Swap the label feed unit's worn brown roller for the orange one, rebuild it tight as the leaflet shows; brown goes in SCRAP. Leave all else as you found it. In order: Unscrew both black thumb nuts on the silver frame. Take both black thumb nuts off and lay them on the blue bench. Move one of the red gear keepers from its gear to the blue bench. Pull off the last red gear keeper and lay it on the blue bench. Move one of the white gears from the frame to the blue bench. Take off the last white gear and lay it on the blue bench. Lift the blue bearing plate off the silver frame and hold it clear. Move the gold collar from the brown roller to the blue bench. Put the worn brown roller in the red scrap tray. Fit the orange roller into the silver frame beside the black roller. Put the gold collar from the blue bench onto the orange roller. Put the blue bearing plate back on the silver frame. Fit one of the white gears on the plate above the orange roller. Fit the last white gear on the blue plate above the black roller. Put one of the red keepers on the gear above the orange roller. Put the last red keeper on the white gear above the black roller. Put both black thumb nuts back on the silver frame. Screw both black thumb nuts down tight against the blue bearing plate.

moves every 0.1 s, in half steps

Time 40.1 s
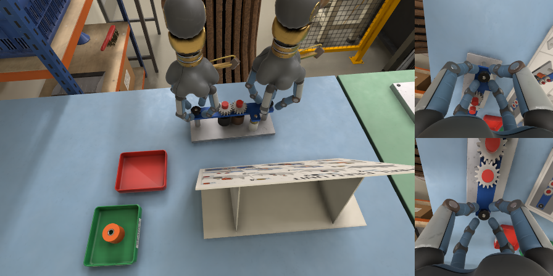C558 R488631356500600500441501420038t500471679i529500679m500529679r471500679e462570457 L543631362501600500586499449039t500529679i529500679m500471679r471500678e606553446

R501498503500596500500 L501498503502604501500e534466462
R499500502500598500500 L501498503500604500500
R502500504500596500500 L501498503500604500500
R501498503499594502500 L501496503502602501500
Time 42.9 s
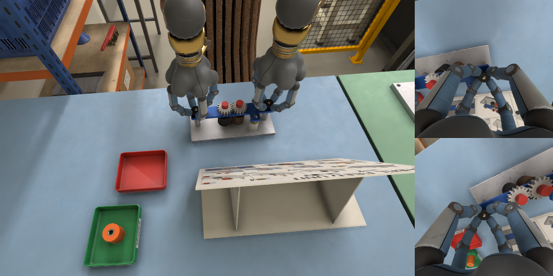C558 R488631356500600500551500414023t500479679i522499679m500522679r479500678e460570457 L543631362500600500570500572023t500521679i521499678m500479679r478499678e596558452

R503498502500406500500 L502498504500398500500
R503498502500408500500e479496488 L502498504500398500500e481504505
R505498503500408500500 L502498504500398500500
R504498505498408499500 L502498504500400500500
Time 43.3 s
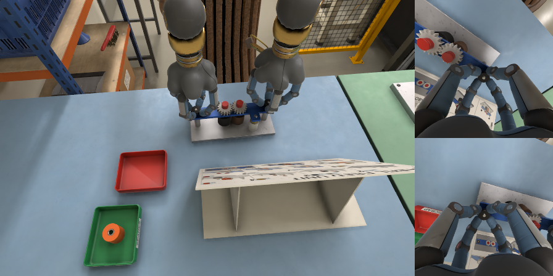C558 R488631356500600501595500468023t500479679i522499679m500522679r479500678e457569455 L543631362500600500500500600023t500521679i521499678m500478679r478499678e591560455

R504498505498408499500t500515492m502480489e476496490 L502498504498400499500
R504498505500406500500 L502498504498398499500
R502498504500406500500 L502498504500398500500
R502498504500410500500 L502498504500400500500
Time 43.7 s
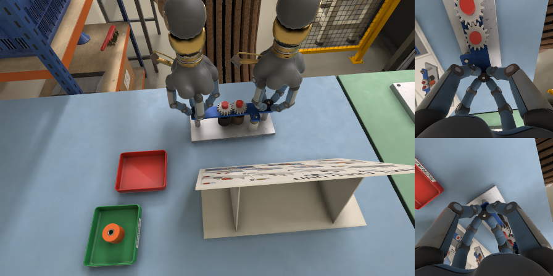C558 R488631356500600500593500537023t500479679i523499679m501522679r480500678e452569454 L543631362500600500430500571023t500521679i521499678m500479679r478499678e587561457

R502498504500412500500e452488478 L502498504500402500500
R502496504500412500500 L502496504500404500500
R501492505500412500500i479503488m500480489r518499490 L502492504500404500500
R501492505499426497500 L502490504498418499500
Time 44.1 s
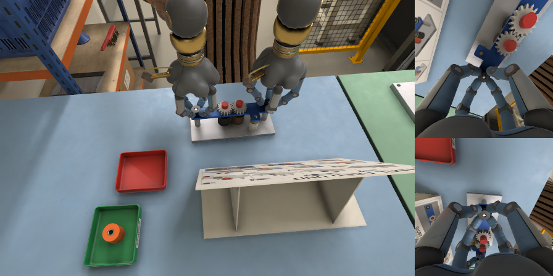C558 R488630356499600500550500586023t500479679i523499679m501522679r480500678e442566449 L543630362500600500400500507023t500522679i521500678m500479679r478500678e583562459

R501494505501460498500 L502494504498456499500
hold
L501496503500500500500
hold
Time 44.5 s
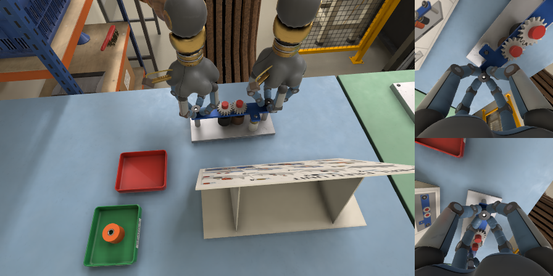C558 R488630356500600500540500591023t500479679i523499679m501522679r480500678e438564448 L543630362500600500400500494023t500522679i521500678m500479678r478500678e582562460

hold
R500486504 L501484503
R500474504 L502472504
R500460504 L502460504500504500500e509496489
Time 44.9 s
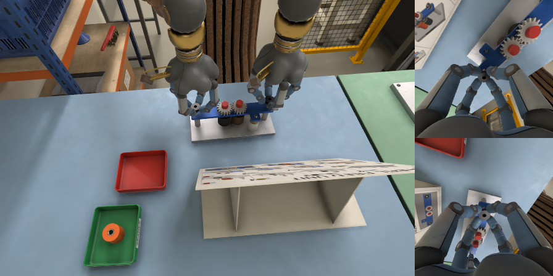C558 R488627356500600500541500591023t500479679i523499679m501522679r480500678e437564447 L543626363500600500400500495023t500522679i521499678m500479678r478500678e582562460

R498456503500502500500 L507456504500508500500e512496488
R481474500500508500500 L523470504500526500500
R460500497500516500500 L541494506500546500500
R437524493500524500500 L558518509500562500500
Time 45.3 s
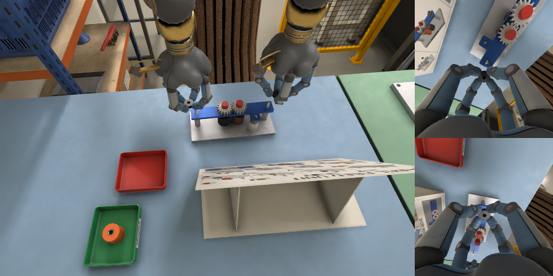C558 R482623355500600500548500588023t500479679i523499679m501522679r480500678e436564448 L549622363500600499402500520023t500522679i521499678m500479678r478500678e585563460

R425542493500530500500i478503487r518498490 L564536510500570500500
R433556495500526500500 L563554512501568498500
R452564499499518502500 L557566511501560498500
R474568501499510502500 L537572508500542500500
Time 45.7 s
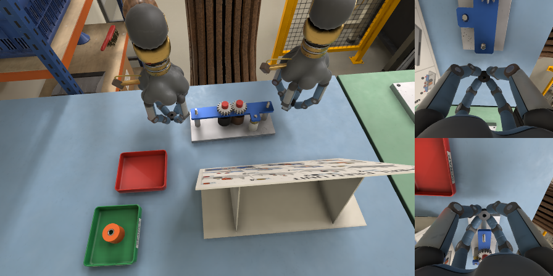C558 R469637354500600501563499578023t500479679i522500679m501522679r480500678e437565453 L562635365500600500422500563023t500522679i521499678m500479678r478500678e589565466

R492566502 L519570504500520500500
R501560503 L508566502498506499500
R502552504 L503558502
R502536504 L501542503
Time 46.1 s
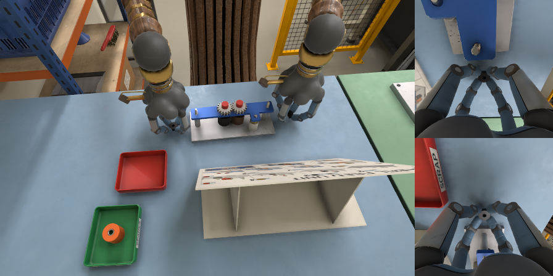C558 R468650354500600501563499578023t500479679i522500679m501522679r480500678e438566453 L563650365501600501426500567023t500522679i521499678m500479678r478500678e589565466

R501520503 L501524503
R501508503
L501500503
hold
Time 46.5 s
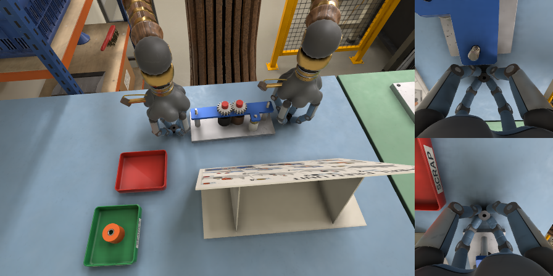C558 R468652354500600500563500578023t500479679i522500679m501522679r480500678e439566453 L563652365501600500426501567023t500522679i521499678m500479678r478500678e589565465

hold
R501500503t500508496i489501494m501490495r509499495 L501500503t500492496i491501495m500511495r510500495
Rt500499500i499500500m500499500r501500500 Lt500499500i499500500m500501500r501500500
Ri501500500m500501500r499500500 Lt500501500i501500500m500499500r499500500
R501498503t500498500i501500500m500501500r499500500 L501498503t500502500i501500500m500499500r499500500
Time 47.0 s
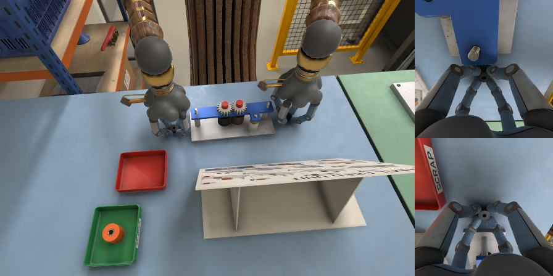C558 R468652354500600500563500578026t500478679i524499679m501523679r478500679e439566453 L563652365501600500426501567026t500523680i523499679m500477679r477499679e589565465

R501496503t500498499i502500499m500502499r498500499 Lt500502499i502500499m500499499r498500499
R501494503t500498499i502500499m500502499r498500499 L502496501t500503499i502500499m500498499r498500499
R501488503t500494500i506501500m500506500r494500500 L503486502t500506500i506501500m500494499r493501500
R501480503i505501500m500505500 L502474504t500505500r494501501
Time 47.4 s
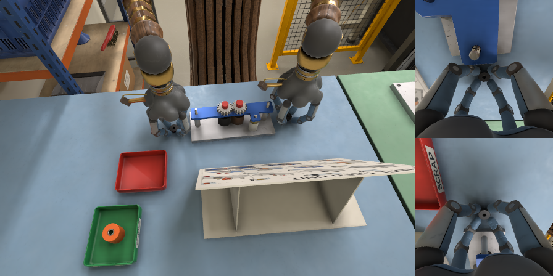C558 R468651354500600500563500578032t500474678i527500679m501526678r475500678e438566453 L563651365501600500426501567032t500527679i525499678m500475678r474500678e589565466

R500460504i503500500m500503500 L501454503r497500501
R496444502500496500500 L499434502t500497500i498500501m500502501r502500501
R481444496500484500500 L492418502t500497499i497500499m500502499r503500499e508496491
R468452490500474500500 L480414502502500501500t500493497i491500496m500509496r509500496
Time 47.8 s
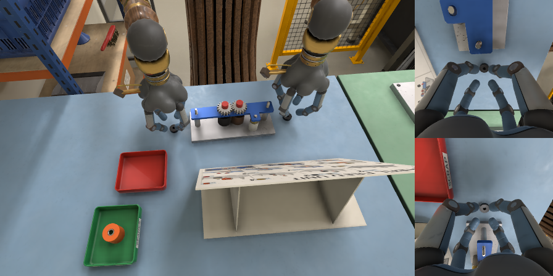C558 R467641353500600500559500581039t500471679i530500679m501529679r471500678e435565453 L562637365500600499426501567035t500527679i527500679m500472679r472500679e590565467

R469468489500474500500 L455422497t500499499i499500499m500501499r502500499
R475486492502480501500 L427434494503498499500t500495498i493500498m500507498r508500497
R486494496502488501500 L397454492503496499500t500492496i489500495m500511495r512500494
Rm499500500 L380474491500496500500t500488494i483500491m500517491r517500491
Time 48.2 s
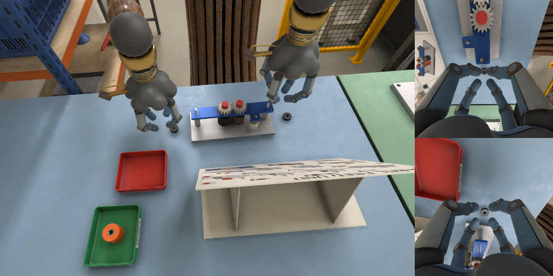C558 R461637351500600500546500589039t500471679i530500679m501529679r471500678e429562450 L547623364501600500425500566021t500521676i519500675m500480675r481500675e587563460

L372490491499496502500t500504502i504500502m500495502r495500502
R502498504 L373496490499496502500t500509505i512500507m500488507r488500507
L387498491499496502500
L406498493e463468450
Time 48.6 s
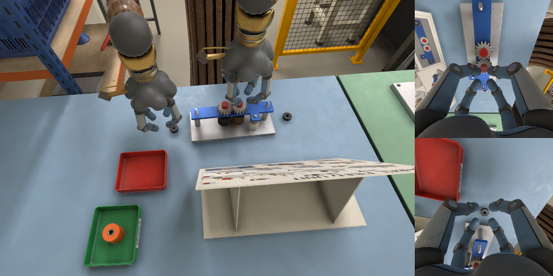C558 R461637351500600500546500589039t500471679i530500679m500529679r471500678e429562450 L523622361501600500423501564027t500524678i522500677m500477677r478500677e577557448

L437498497501498503500
L464498497i501500500
L486500501
L498498503
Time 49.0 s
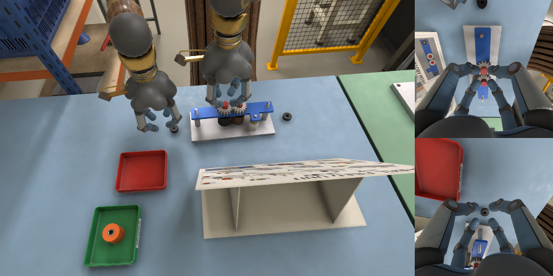C558 R461637351500600500546500589039t500471679i530500679m500529679r471500678e429562450 L510622360501600501422500562032t500526679i526500679m500474679r475500679e573553443

hold
hold
hold
hold
L503500502
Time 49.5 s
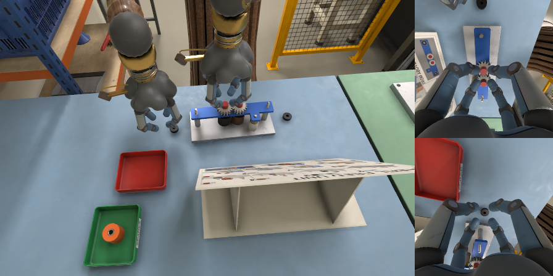C558 R461637351500600500546500589039t500471679i530500679m500529679r471500678e429562450 L510622360500600500422500563032t500526679i526500679m500474679r475500679e573553443

hold
hold
hold
Rt500496502i506500503m500504502r494500503
Rt500477506i525500507m500523506r465500508
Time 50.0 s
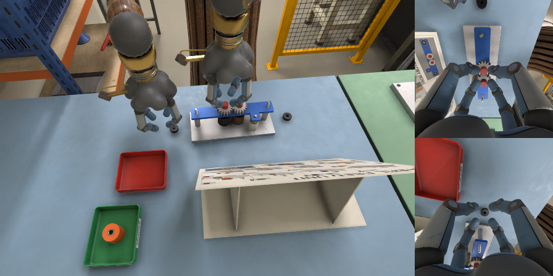C558 R461637351500600500546500589040t500470679i530500679m500530679r470500679e429562450 L510622360500600500422500563032t500526679i526500679m500474679r475500679e573553443

Rt500451507i573500503m500552507r421500501
Rt500436501i596500486m500569500r401500482
Rt500444494i588500472m500559494r426500478
Rt500467492
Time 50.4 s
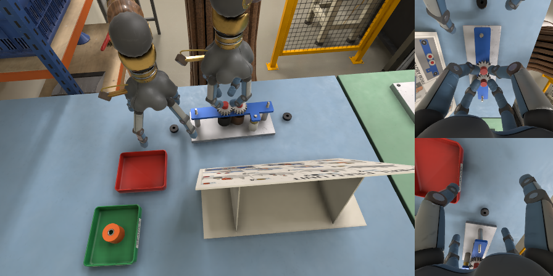C558 R461637351500600500546500589172t500404684i623500674m500595684r375500673e429562450 L510622360500600500422500563032t500526679i526500679m500474679r475500679e573553443

Rt500486495i522500484r484500489
Rr487500490
Ri503500497
hold
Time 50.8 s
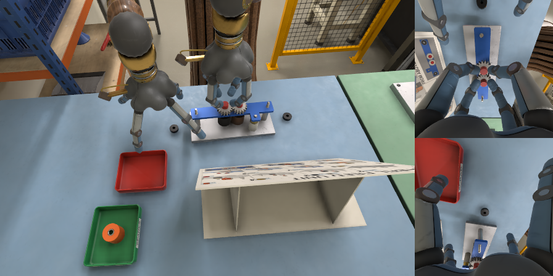C558 R461637351500600500546500589195t500390679i643500660m500610679r355500659e429562450 L510622360500600500422500563032t500526679i526500679m500474679r475500679e573553443

Ri504500496 L502504501
L502512501497500501500
L501520503
L502524504
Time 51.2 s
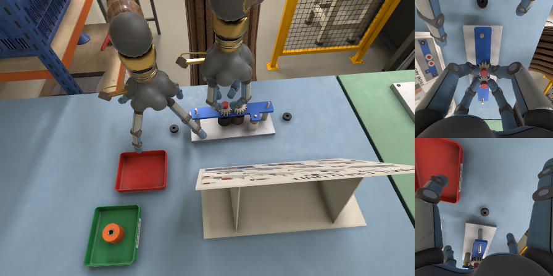C558 R461637351500600500546500589195t500390679i643500660m500610679r354500657e429562450 L510625360500600500422500562032t500526679i526500679m500474679r475500679e573554444

L501520503
L501514503t500499500i498500500m500502500r501500500
Lt500496500i495500500m500505500r505500500
Lt500496500
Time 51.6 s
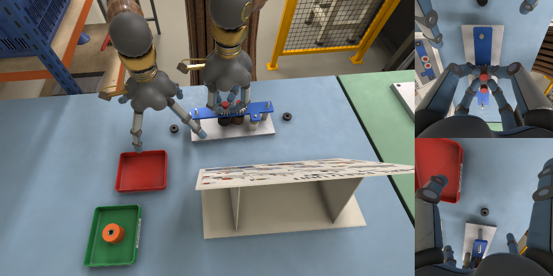C558 R461637351500600500546500589195t500390679i643500660m500610679r354500657e429562450 L510629360500600500422500563029t500524679i524500679m500476679r476500679e573554444

Lt500496500i495500500m500505500r505500500
Lt500496500i495500500m500505500r505500500
Lt500496500i495500500m500505500r505500500
Lt500496500i494500500m500506500r505500500
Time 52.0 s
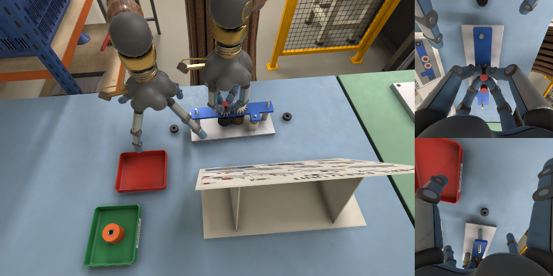C558 R461637351500600500546500589195t500390679i643500660m500610679r354500657e429562450 L510629360500600499422501563019t500520679i519500680m500481679r481500679e573554444

Lt500499499i496500498m500503498r503500498
Lt500492495i487500492m500513492r513500492
Lt500486491i478500485m500522486r523500486
Lt500482489i473500482m500526483r527500483
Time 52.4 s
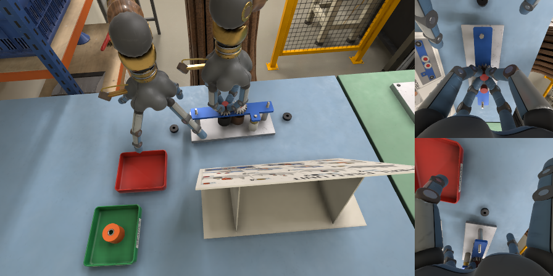C558 R461637351500600500546500589195t500390679i643500660m500610679r354500657e429562450 L510629360500600499422500563015t500518678i517500678m499484678r483500678e573554444

Lt500483490i474500484m501525484r526500484
Li475500484
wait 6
Rt500505500i503500497m500496500 L501492503
Rt500511500m500490500 L501488503
Rt500512500m500489500 L501478503
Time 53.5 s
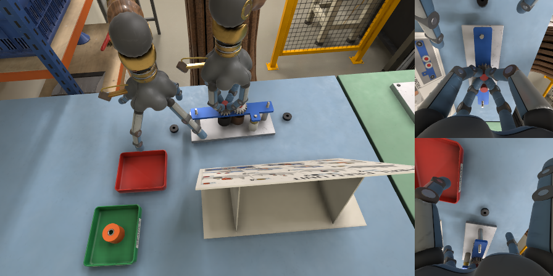C558 R461637351500600500546500589184t500398679i643500661m500602680r354500657e429562450 L510627360500600499422501563014t500518678i517500678m500484678r483500678e573554444

Rt500510500m500490500 L502470504
Rt500507500m500490500 L503462507
Rt500505500m500490500 L502460513
Rt500505500m500490500 L501478533
